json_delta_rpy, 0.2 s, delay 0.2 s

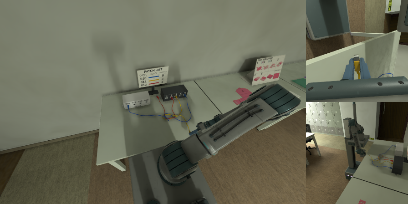R 224 -247 64, 9 71 -70, 0 70 71, 12. Base. Camera -2 127 813, 63 -19 -76, -29 -96 0

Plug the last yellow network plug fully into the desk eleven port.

{"arm": {"position": {"x": 23.4, "y": 29.7, "z": 5.7}, "rotation": {"roll": -7.8, "pitch": -2.1, "yaw": 14.1}, "grip": 0.00}}
